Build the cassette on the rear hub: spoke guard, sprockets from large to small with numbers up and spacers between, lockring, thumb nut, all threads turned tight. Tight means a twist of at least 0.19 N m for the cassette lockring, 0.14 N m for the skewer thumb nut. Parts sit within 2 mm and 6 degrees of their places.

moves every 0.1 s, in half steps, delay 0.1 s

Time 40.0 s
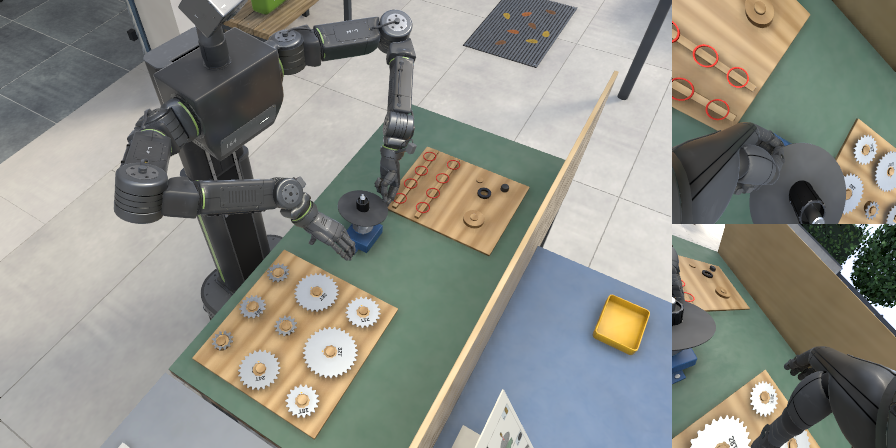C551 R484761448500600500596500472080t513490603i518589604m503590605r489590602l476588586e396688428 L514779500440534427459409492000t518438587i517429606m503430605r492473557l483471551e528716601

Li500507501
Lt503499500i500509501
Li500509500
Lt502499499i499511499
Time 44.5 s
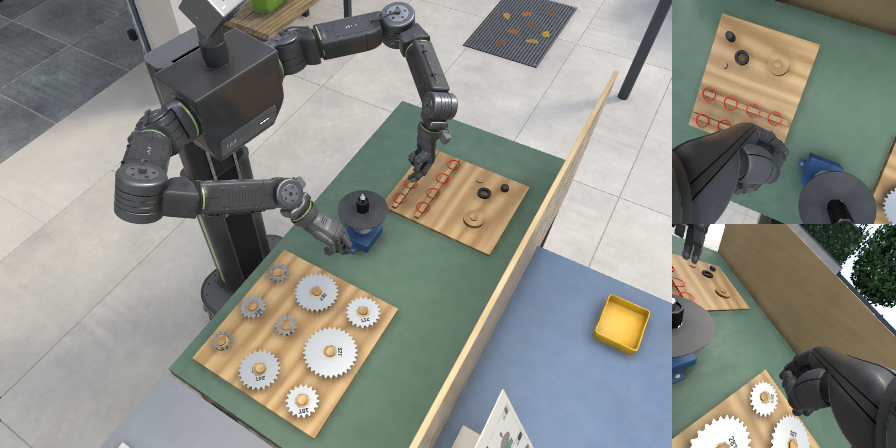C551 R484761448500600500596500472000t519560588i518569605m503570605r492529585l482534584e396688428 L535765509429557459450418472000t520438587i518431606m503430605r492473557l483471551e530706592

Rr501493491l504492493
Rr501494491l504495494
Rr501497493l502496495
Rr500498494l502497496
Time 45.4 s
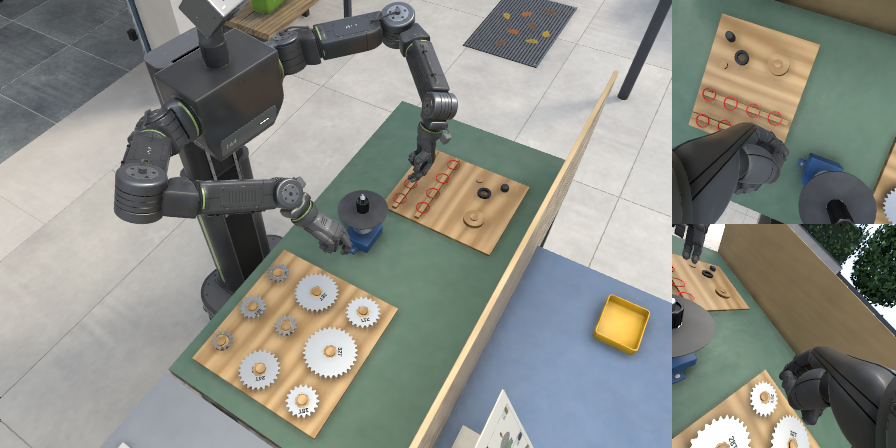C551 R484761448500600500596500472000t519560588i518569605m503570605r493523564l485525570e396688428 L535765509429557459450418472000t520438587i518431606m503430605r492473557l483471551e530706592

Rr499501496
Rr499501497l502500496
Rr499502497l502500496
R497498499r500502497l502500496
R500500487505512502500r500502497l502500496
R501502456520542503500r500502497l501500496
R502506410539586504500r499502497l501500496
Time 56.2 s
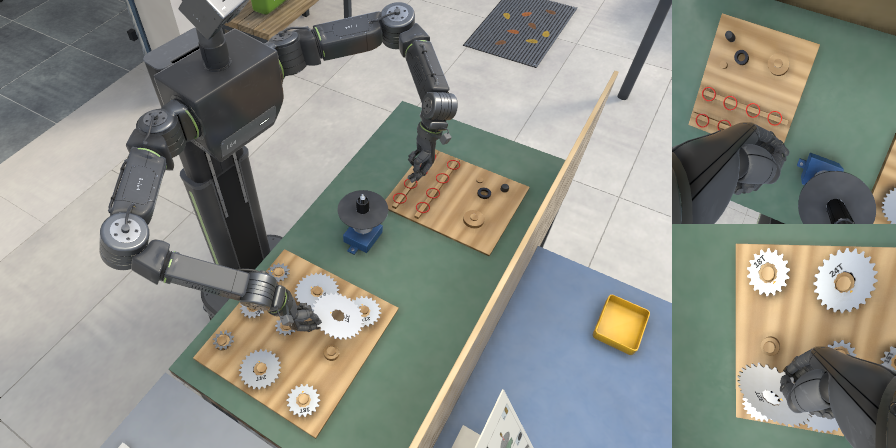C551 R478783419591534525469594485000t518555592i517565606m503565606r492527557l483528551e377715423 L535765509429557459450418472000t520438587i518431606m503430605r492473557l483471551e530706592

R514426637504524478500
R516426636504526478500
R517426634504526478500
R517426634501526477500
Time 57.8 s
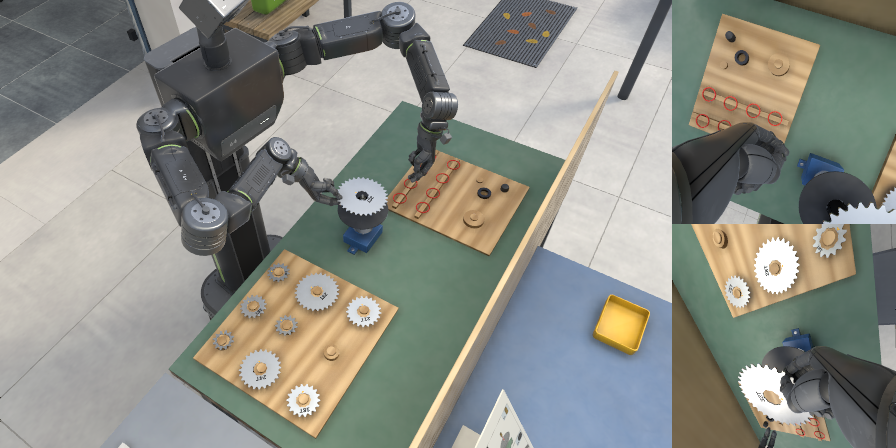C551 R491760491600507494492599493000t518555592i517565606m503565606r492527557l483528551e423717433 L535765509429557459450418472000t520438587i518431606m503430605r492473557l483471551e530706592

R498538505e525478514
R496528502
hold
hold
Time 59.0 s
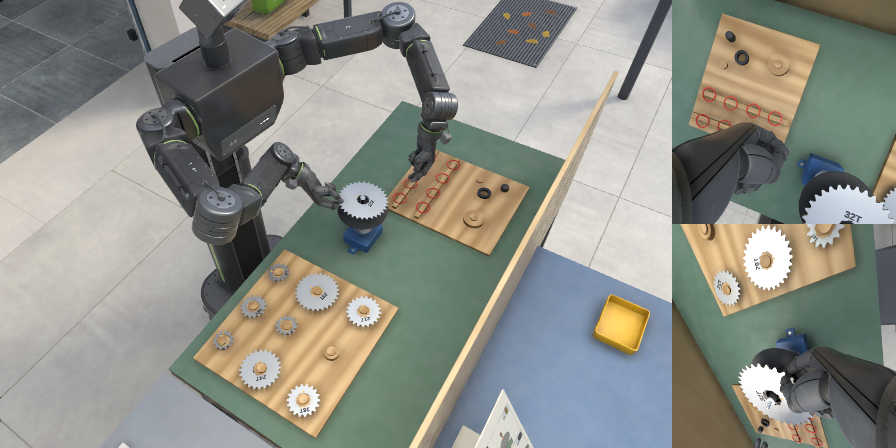C551 R492767492600508494492599493000t518555592i517565606m503565606r492527557l483528551e426714435 L535765509429557459450418472000t520438587i518431606m503430605r492473557l483471551e530706592

R496498500
hold
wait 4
R496500500502500495500
R495502503502502490500e500512500
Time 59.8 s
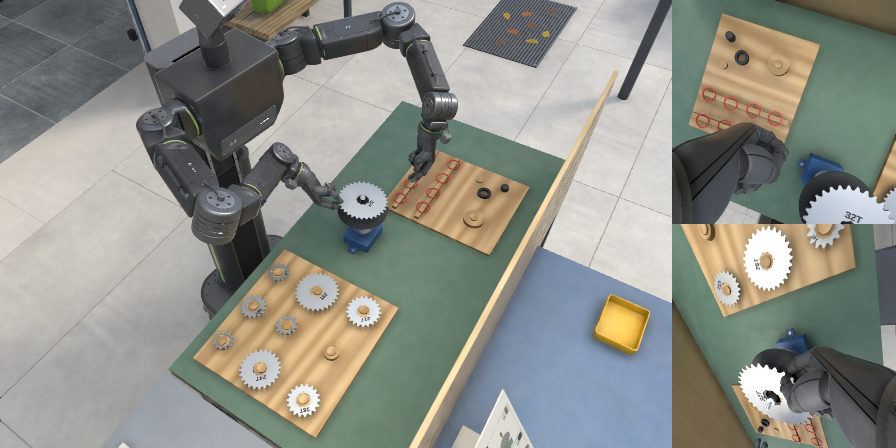C551 R491766492600508494492599493000t518555592i517565606m503565606r492527557l483528551e425715435 L535765509429557459450418472000t520438587i518431606m503430605r492473557l483471551e530706592

R495504503501502488500e511492508
R495502503502502490500e523464517
R496502502e531438524
R497502499e531428529
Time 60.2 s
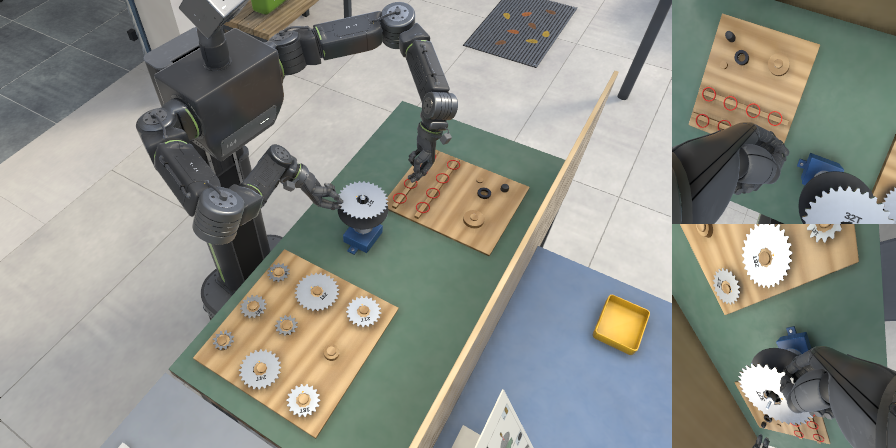C551 R491767492600502493497600494000t518555592i517565606m503565606r492527557l483528551e428711437 L535765509429557459450418472000t520438587i518431606m503430605r492473557l483471551e530706592

R497502499e530432531
R496502497e525442530
R496502497
hold
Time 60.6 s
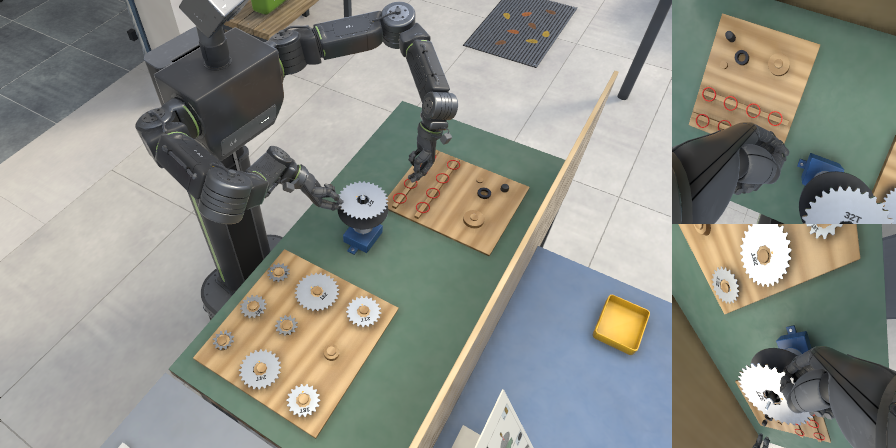C551 R491768492600502493498600494000t518555592i517565606m503565606r492527557l483528551e432702441 L535765509429557459450418472000t520438587i518431606m503430605r492473557l483471551e530705592

hold
Re496506497
R499500498
hold
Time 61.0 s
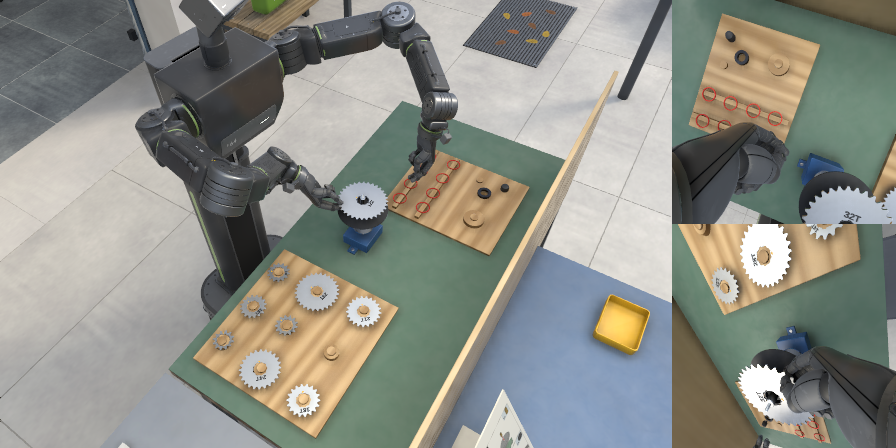C551 R491768492600502493498600494000t518555592i517565606m503565606r492527557l483528551e433702441 L535765509429557459450418472000t520438587i518431606m503430605r492473557l483471551e530706592

R500500500
R499500503
R496500502498500501500e499510498
R496500500
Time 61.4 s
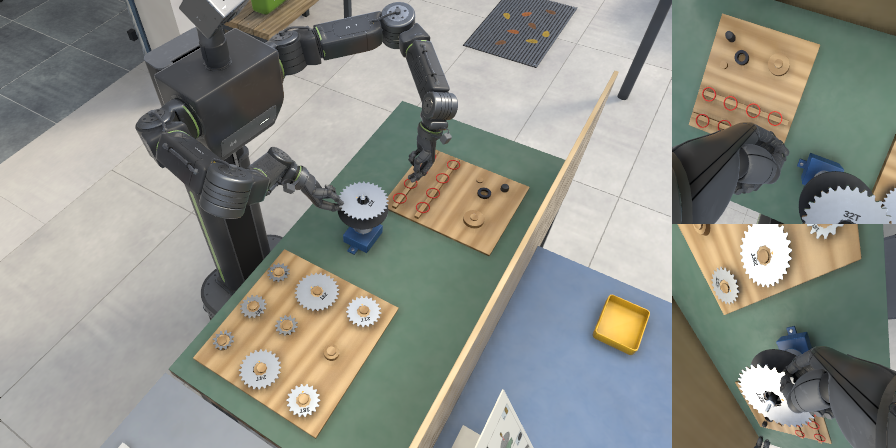C551 R491768492600502493498600494000t518555592i517565606m503565606r492527557l483528551e433702441 L535765509429557459450418472000t520438587i518431606m503430605r492473557l483471551e530706592

R495502498
R495502496500502500500
R496502497
R496502497
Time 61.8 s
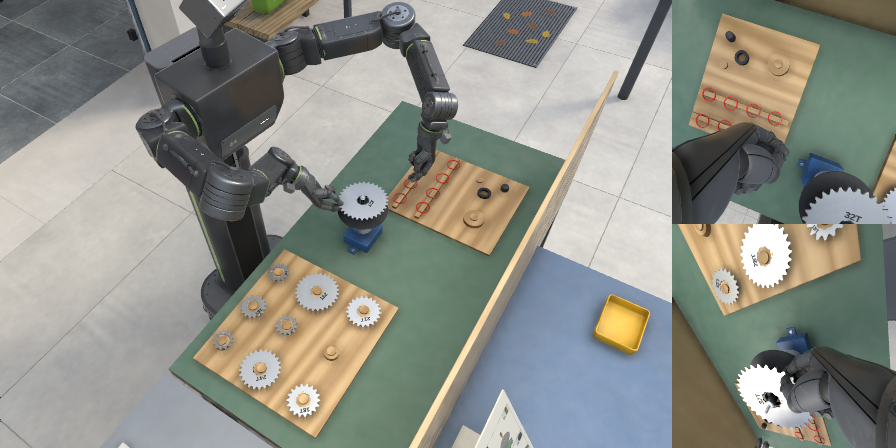C551 R491769492600503493497600494000t518555592i517565606m503565606r492527557l483528551e432703441 L535765509429557459450418472000t520438587i518431606m503430605r492473557l483471551e530706592

hold
hold
Rt501503497i500492499m500496499
Rt500503498i500491499m500495499
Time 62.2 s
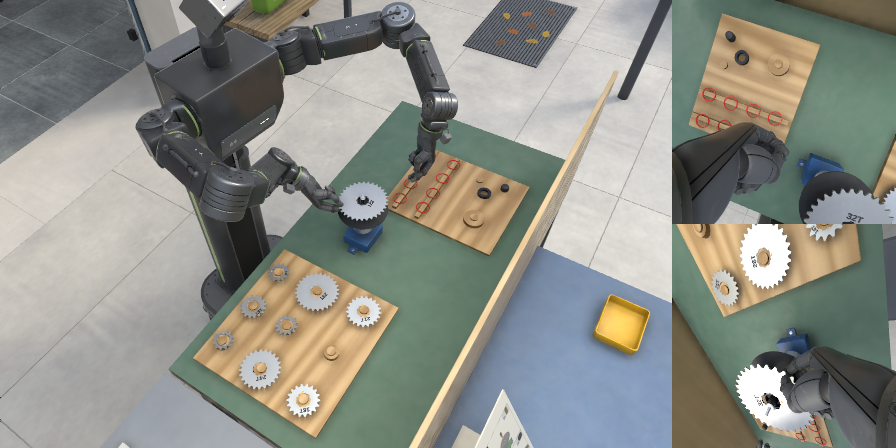C551 R491769492600503492497600494000t518555592i517564606m503564605r492527557l483528551e432704441 L535765509429557459450418472000t520438587i518431606m503430605r492473557l483471551e530706592

Rt500502498m500495498
hold
Rm500497499
R498496501t499503497e506486506
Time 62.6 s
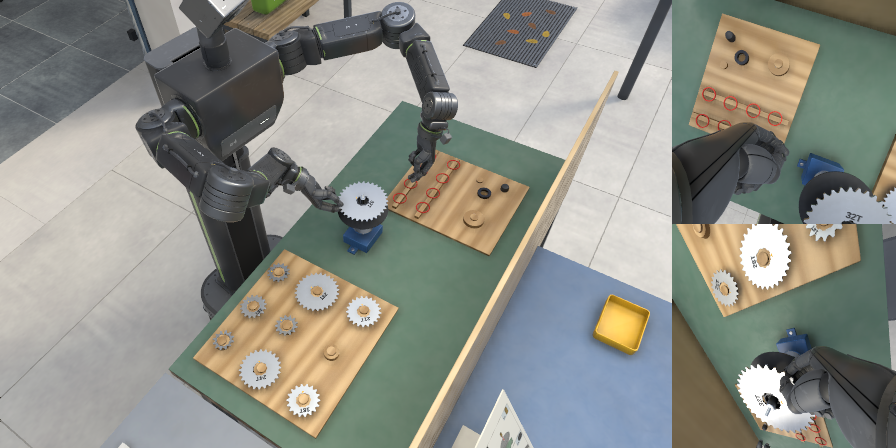C551 R491769492600503492497600494000t518554593i517563606m503562605r492527557l483528551e432704441 L535765509429557459450418472000t520438587i518431606m503430605r492473557l483471551e530706592

R497494504499500498500e512476514
R498490505500500496500e519464526
R497488506e521452532
R498490505e518460529
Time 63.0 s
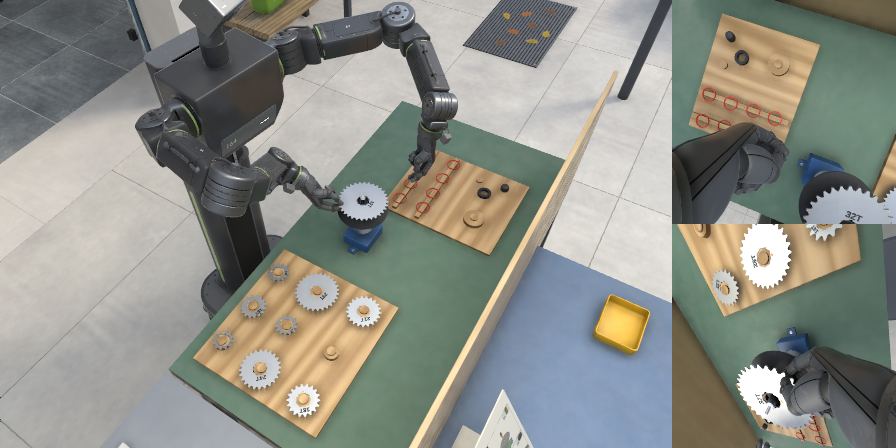C551 R491768492600502492498600494000t517553592i517563606m502563605r492527557l483528551e435699444 L535765509429557459450418472000t520438587i518431606m503430605r492473557l483471551e530706592

R497492504
hold
hold
hold
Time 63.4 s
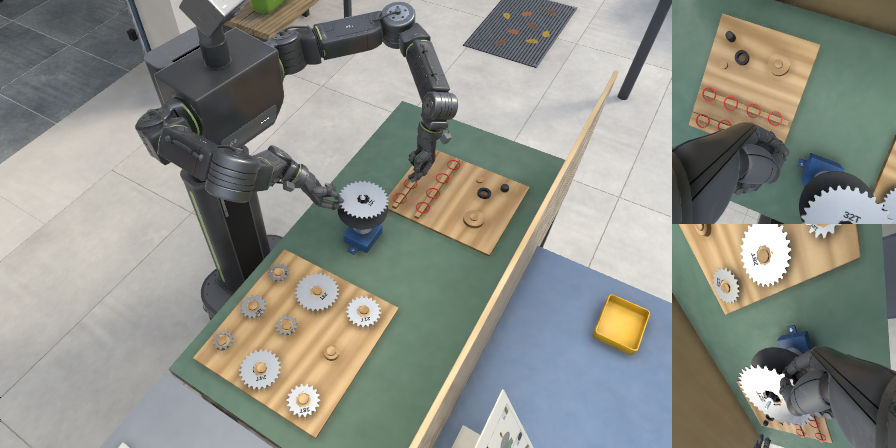C551 R491767493600501492498600494000t517553593i517563606m502563605r492527557l483528551e436696446 L535765509429557459450418472000t520438587i518431606m503430605r492473557l483471551e530706592

R497498499
hold
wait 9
R496496500e497500499 Le500506496
Re493500499 Le501512497
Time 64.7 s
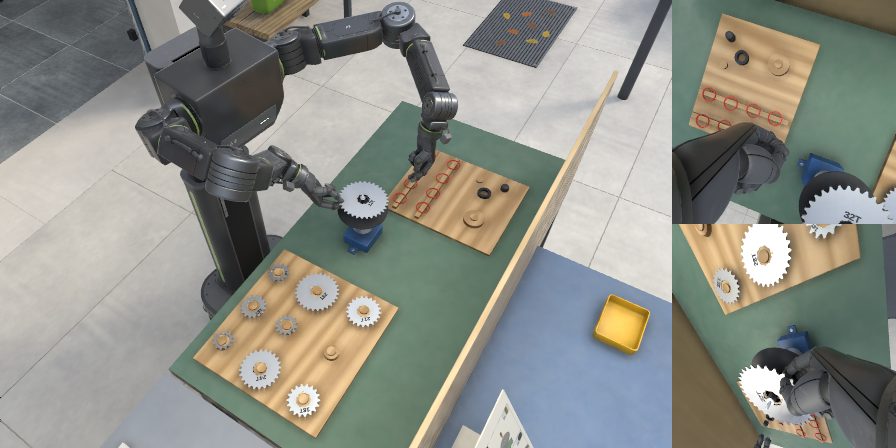C551 R491767493600501492498600494000t517553593i517563606m502563605r492527557l483528551e436696446 L535765509429557459450418472000t520438587i518431606m503430605r492473557l483471551e530706592

Re488502499 Le499520498
Re484504500 L497496499e499526498
Re482506500 Le497530499
R498496501e479506500 Le497532499
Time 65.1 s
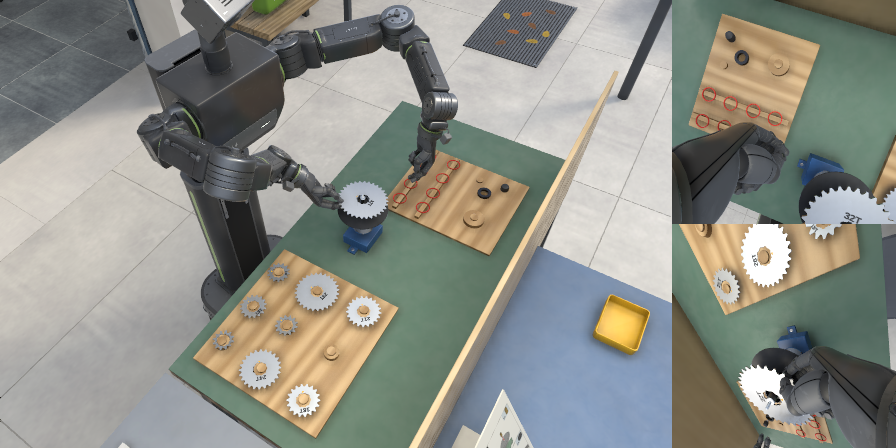C551 R491767493600501492498600494000t517553593i517563606m502563605r492527557l483528551e434696446 L535765509429557459450418472000t520438587i518431606m503430605r492473557l483471551e529709592

Re478506501 Le497532499
Re476508502 Le496534497
R497498499499500498500e474508502 L496498500e496532497
R497498499e476510502 Le495524496
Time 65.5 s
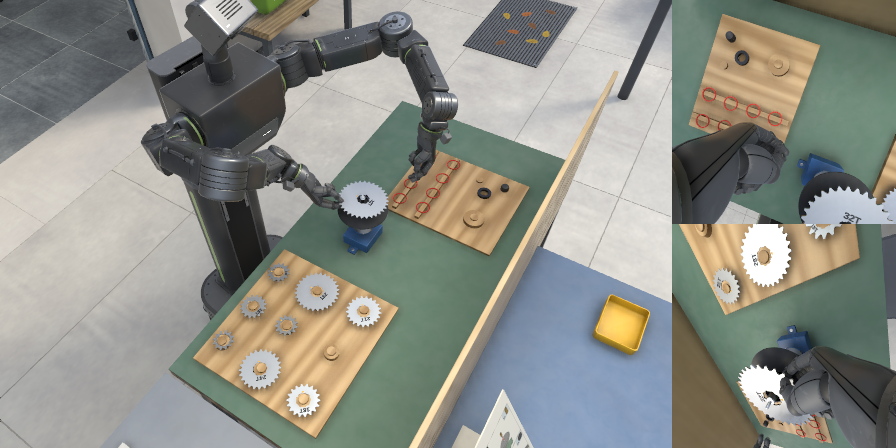C551 R491767493600502492498600494000t517553593i517563606m502563605r492527557l483528551e430697446 L535765509429557459450418472000t520438587i518431606m503430605r492473557l483471551e529714593

R497500499e480508501 Le497514495
Re485508501 L496500500e496508493
hold
hold
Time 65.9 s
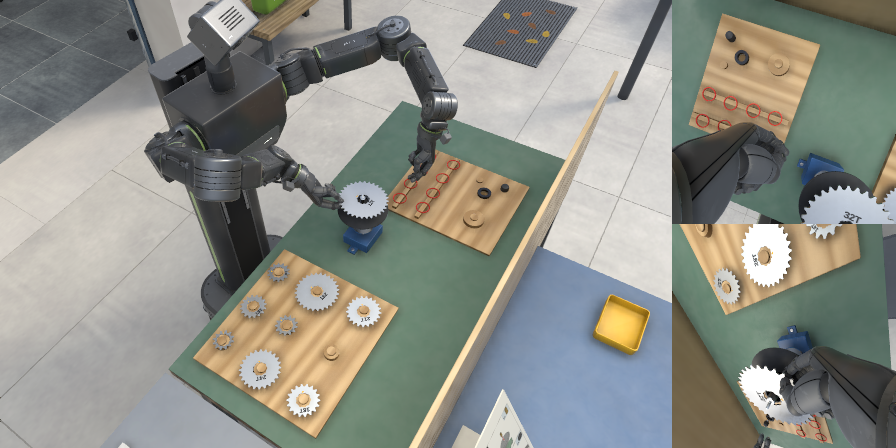C551 R491767493600501492498600493000t517552593i517563606m502563605r492527557l483528551e428698447 L535765509429557459450418472000t520438587i518431606m503430605r492473557l483471551e528716593

hold
hold
L498498501
hold
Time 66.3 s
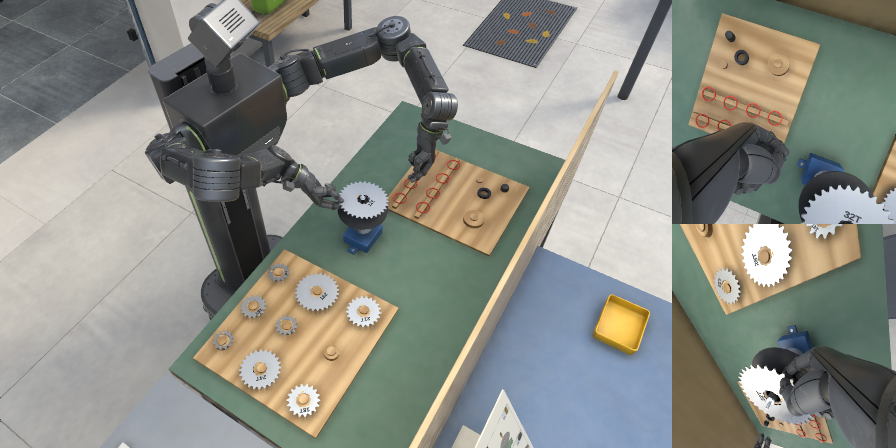C551 R491767493600501492498600493000t517552593i517563606m502563605r492527557l483528551e427698447 L535765509429557459450418472000t520438587i518431606m503430605r492473557l483471551e528716593

hold
R493502499503500489500
R491504500505500484500
R491506500505500484500
R493506499
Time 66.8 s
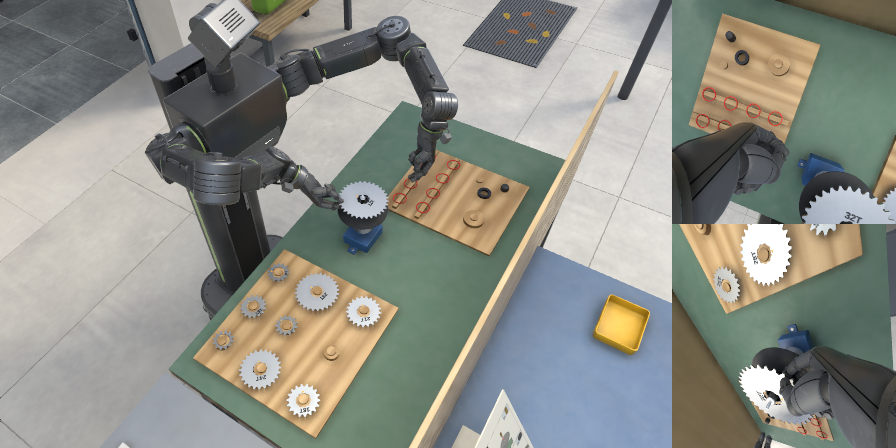C551 R491768493600496492503600495000t517553593i517563606m502563605r492527557l483528551e428702445 L535765509429557459450418472000t520438587i518431606m503430605r492473557l483471551e528716593

R496506500
hold
R496504502
R496502500499500498500
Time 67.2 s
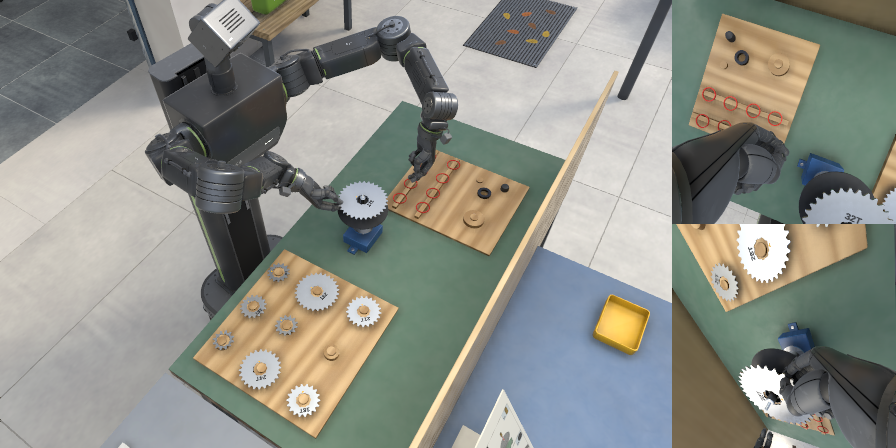C551 R490769493599494492506600496000t517552593i517563606m502563605r492527557l483528551e428703444 L535765509429557459450418472000t520438587i518431606m503430605r492473557l483471551e528716593

hold
R496502497
R499502498
hold
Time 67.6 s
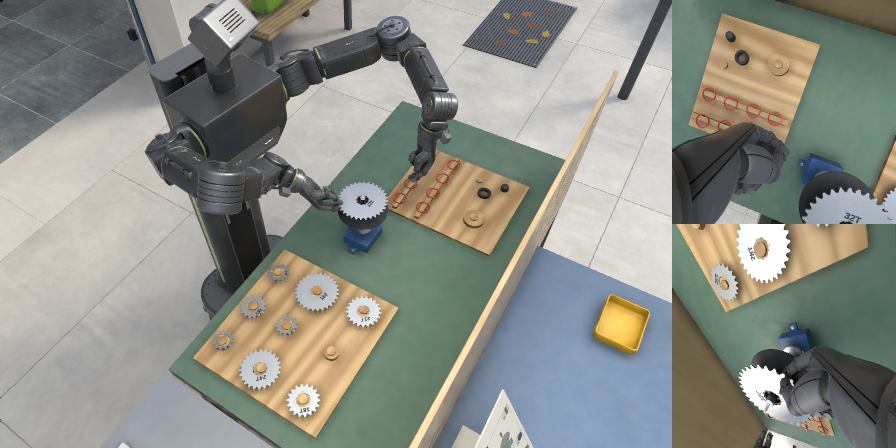C551 R490769492599493492506600495000t517553593i517563606m502563605r492527557l483528551e429704444 L535765509429557459450418472000t520438587i518431606m503430605r492473557l483471551e528716593

R500500500
R499500503
R496502502
hold
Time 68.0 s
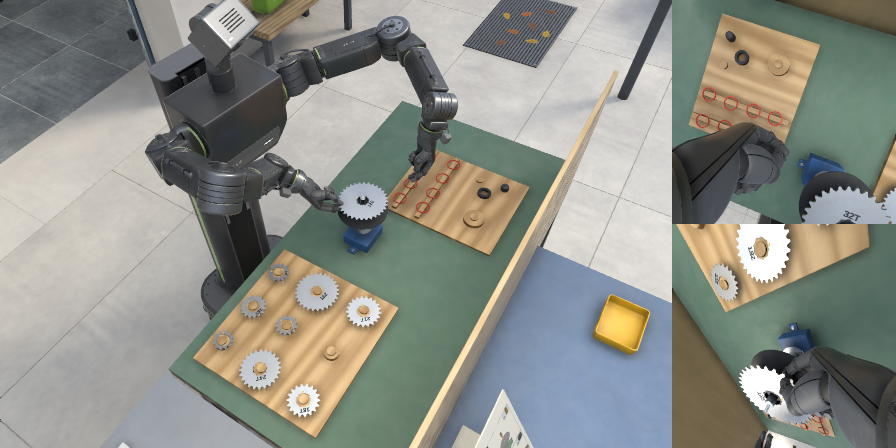C551 R491770493599493492506600495000t517553593i517563606m502563605r492527557l483528551e429704444 L535765509429557459450418472000t520438587i518431606m503430605r492473557l483471551e528716593

R496502500
R497502499
R497504499
hold
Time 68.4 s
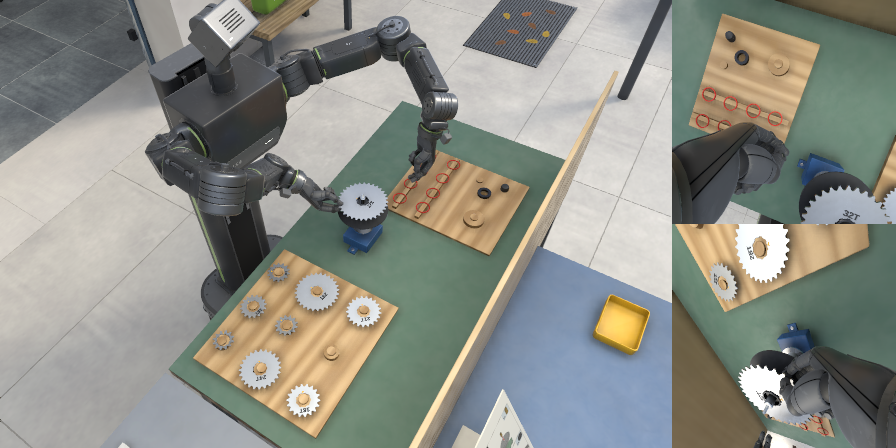C551 R490770493599493492506600495000t517552593i517563606m502563605r492527557l483528551e429705444 L535765509429557459450418472000t520438587i518431606m503430605r492473557l483471551e528716593

R497502499
hold
hold
hold
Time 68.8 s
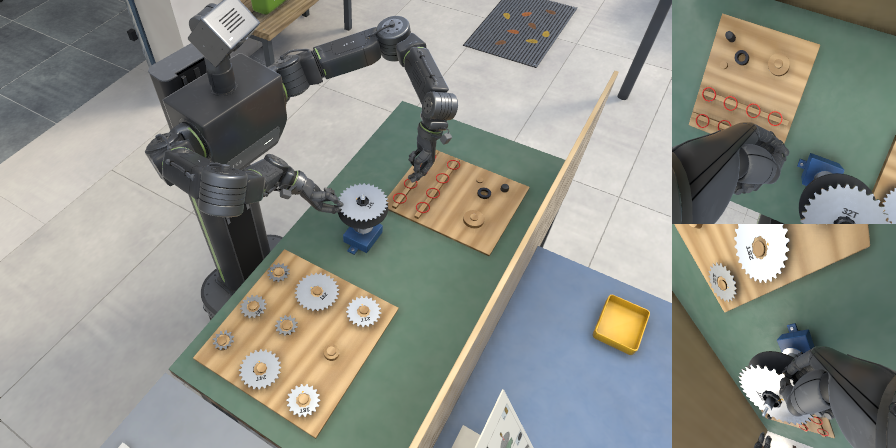C551 R491771492599493492506600495000t517552593i517563606m502563605r492527557l483528551e429706444 L535765509429557459450418472000t520438587i518431606m503430605r492473557l483471551e528716593

R496492500e496490502
R494486501e494484501
R494480501e491480500
R494480501e490482498
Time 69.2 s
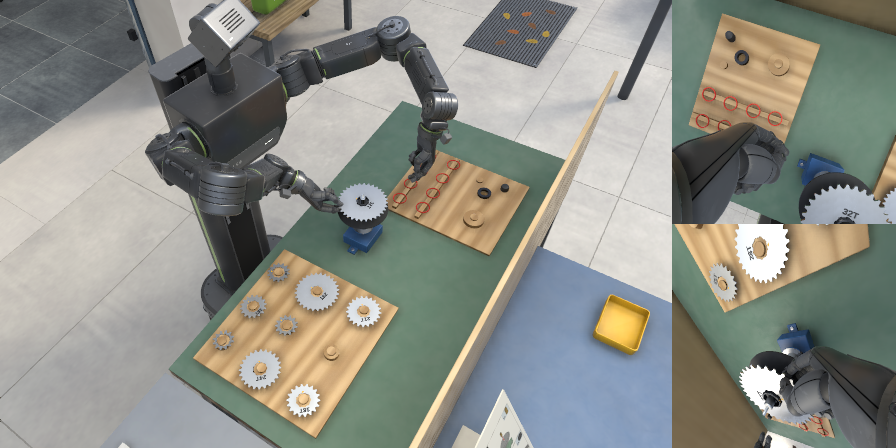C551 R490770492599493492506600495000t517552593i517563606m502563605r492527557l483528551e429704445 L535765509429557459450418472000t520438587i518431606m503430605r492473557l483471551e528716593

R494484501
hold
hold
hold
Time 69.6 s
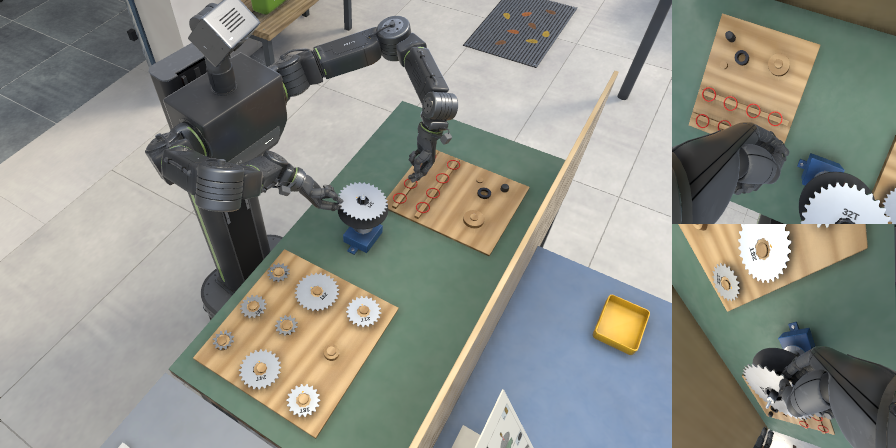C551 R490768493599493492506600495000t517551594i517564606m502564605r492527557l483528551e428702445 L535765509429557459450418472000t520438587i518431606m503430605r492473557l483471551e528716593

hold
hold
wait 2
R493498499501498497500
R494500501502498495500
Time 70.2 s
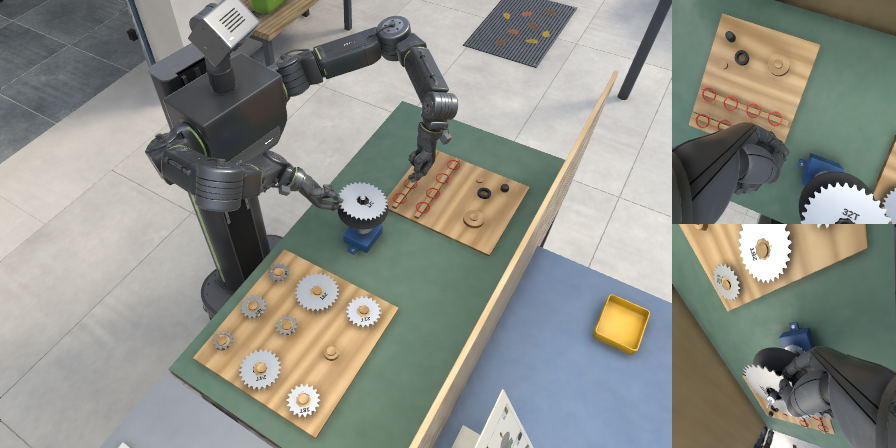C551 R490768493599493492507600495000t516551594i517564606m502564605r492527557l483528551e428702445 L535765509429557459450418472000t520438587i518431606m503430605r492473557l483471551e528716593

R495500503502498490500e493552470
R494500501501500488500e486586453
Re485582456
hold
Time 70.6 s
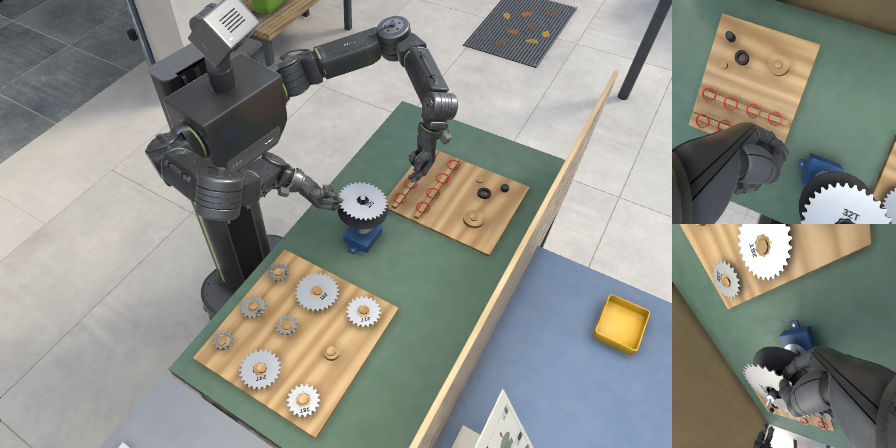C551 R490768493599489493511599496001t517551594i517564606m502564605r492527557l483528551e427711440 L535765509429557459450418472000t520438587i518431606m503430605r492473557l483471551e528716593

hold
hold
hold
R495498498499500498500
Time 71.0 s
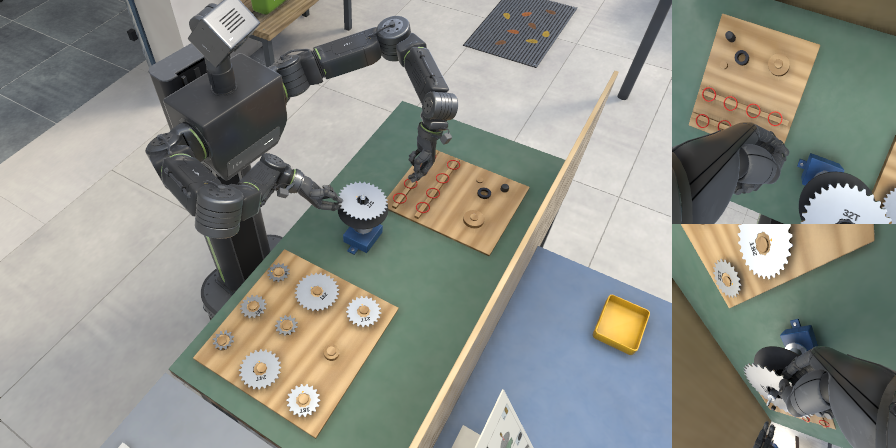C551 R490768493599488492512599496001t517551594i517564606m502564605r492527557l483528551e426714438 L535765509429557459450418472000t520438587i518431606m503430605r492473557l483471551e528716593

hold
hold
R496502500501500502500
R496506500501500506500
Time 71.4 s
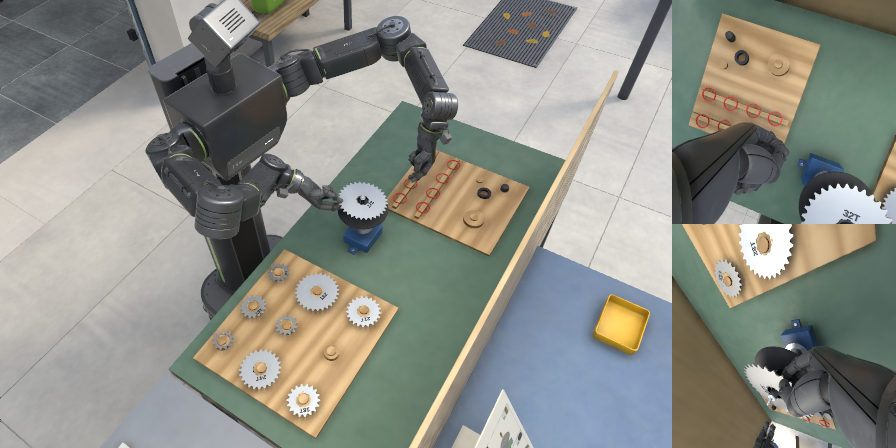C551 R490768493599487493512599495001t516551594i517564606m502564605r492527557l483528551e426714438 L535765509429557459450418472000t520438587i518431606m503430605r492473557l483471551e528716593

R497510499502500508500
R497512499500500509500
R498512501500500509500
R498512501500500509500
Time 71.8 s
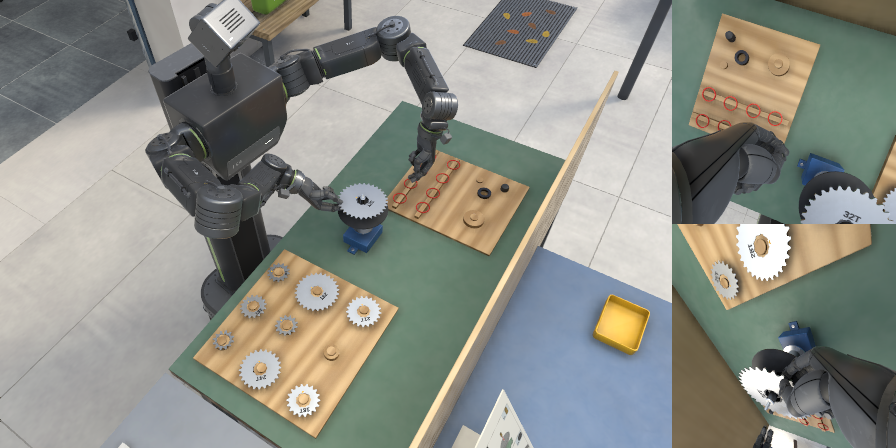C551 R490770492599492492508600496000t516551594i517563606m502564605r492527557l483528551e426714438 L535765509429557459450418472000t520438587i518431606m503430605r492473557l483471551e528716593

hold
R496504500500500504500
hold
hold
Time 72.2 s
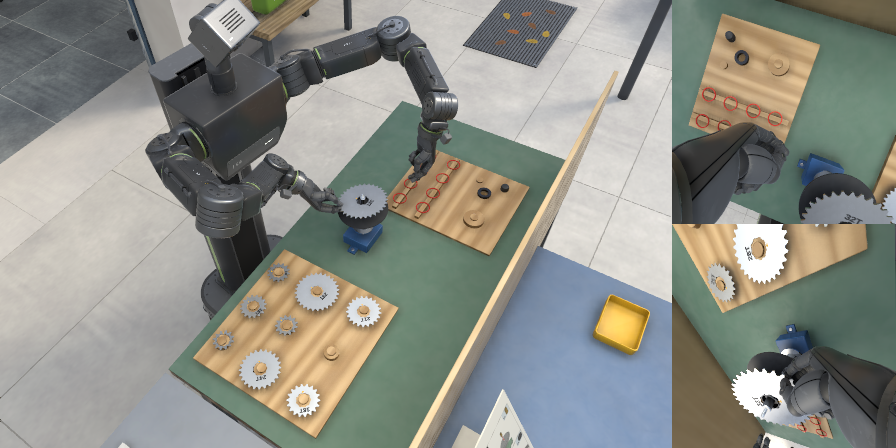C551 R490771492600495493504600496000t516552593i517562606m503563605r492527557l483528551e426714439 L535765509429557459450418472000t520438587i518431606m503430605r492473557l483471551e528716593

hold
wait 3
R497496499505500504500
R497494499506498508500
R496492497508498511500
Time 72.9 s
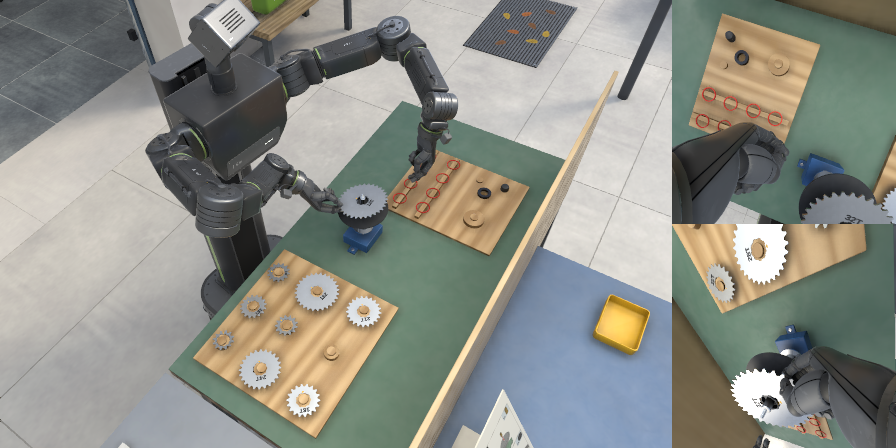C551 R490771492600498493502600497000t516552593i517561606m503563605r492527557l483528551e426713438 L535765509429557459450418472000t520438587i518431606m503430605r492473557l483471551e528716593

R496490497510498510500
R499490498510498510500
R499490498510500510500
R497492499507500510500e488480499
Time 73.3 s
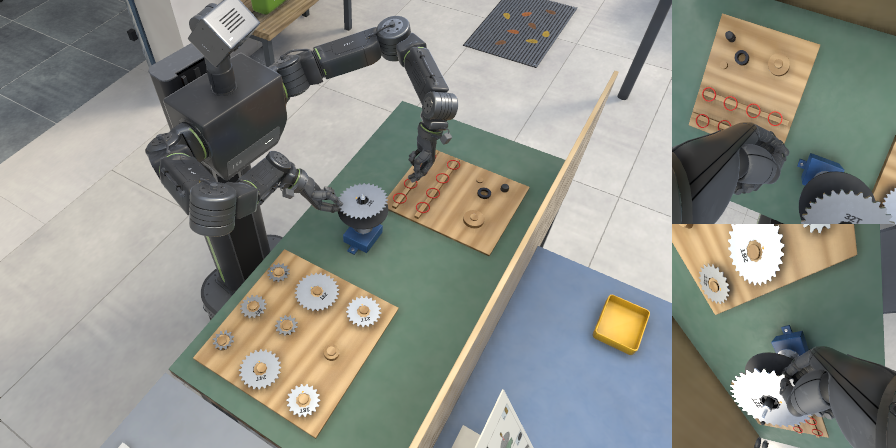C551 R491770492600504494497600502000t516552593i517562606m503563605r492527557l483528551e423711437 L535765509429557459450418472000t520438587i518431606m503430605r492473557l483471551e528716593

R497494499506500508500e491484500
R499496498506500506500
R499496498505500504500
R497498499505500504500
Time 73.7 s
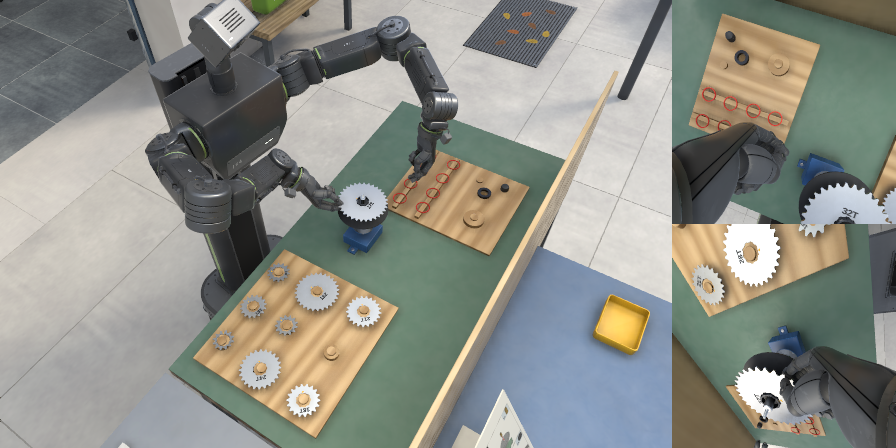C551 R491770492599509494492599506000t516552593i517562606m502563605r492527557l483528551e422708437 L535765509429557459450418472000t520438587i518431606m503430605r492473557l483471551e528716593

R496498497505500504500
R497498499505500504500
R497500499
hold
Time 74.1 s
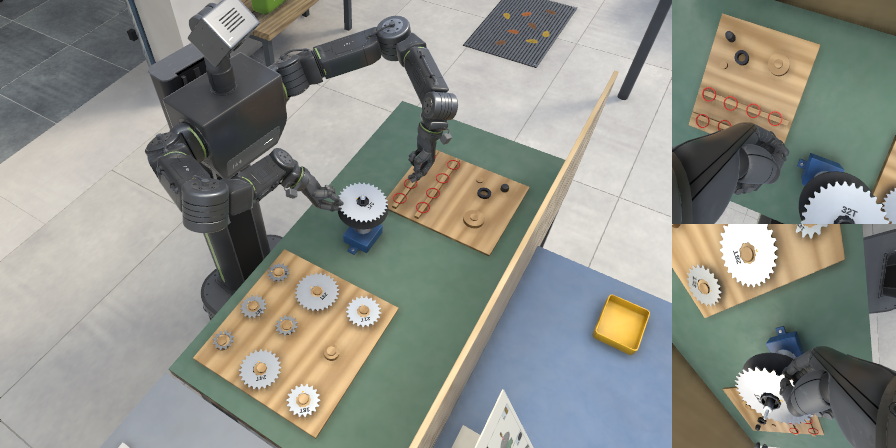C551 R491770492599511494489599508000t516552593i517562606m502563605r492527557l483528551e421708437 L535765509429557459450418472000t520438587i518431606m503430605r492473557l483471551e528716593

R496502500
R496502500
R496504500499500498500
R494504501498500496500
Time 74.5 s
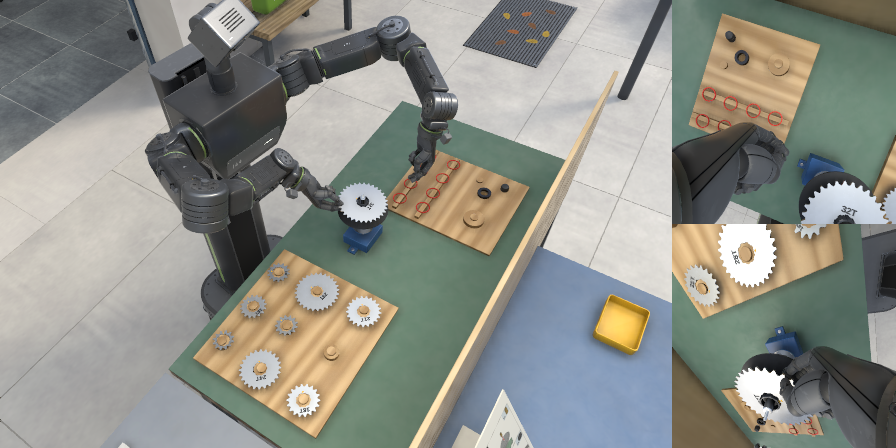C551 R491770492599512494489599508000t516552593i517562606m502563605r492527557l483528551e421708437 L535765509429557459450418472000t520438587i518431606m503430605r492473557l483471551e528716593

R495506503
R494504501498500496500
R496504500
hold
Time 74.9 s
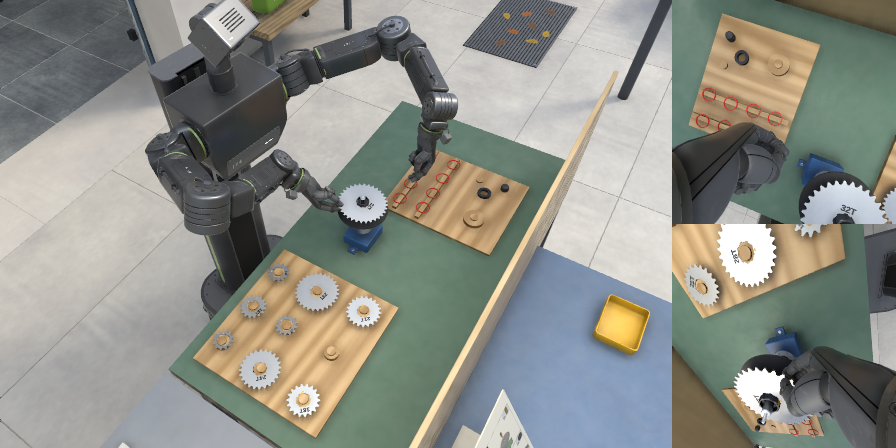C551 R491771492599510494490599507000t516552593i517562606m502563605r492527557l483528551e422710437 L535765509429557459450418472000t520438587i518431606m503430605r492473557l483471551e528716593

hold
hold
hold
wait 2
R496498500500500504500
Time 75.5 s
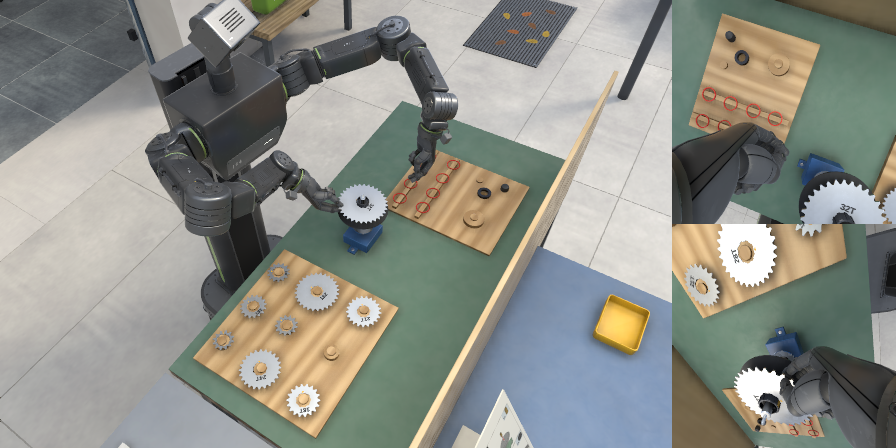C551 R491771492599510494491599507000t516552593i517562606m502563605r492527557l483528551e422710437 L535765509429557459450418472000t520438587i518431606m503430605r492473557l483471551e528716593

R498498501500500509500
R498498501501500515500e501468515
R500500500501500522500
R502502499502500529500
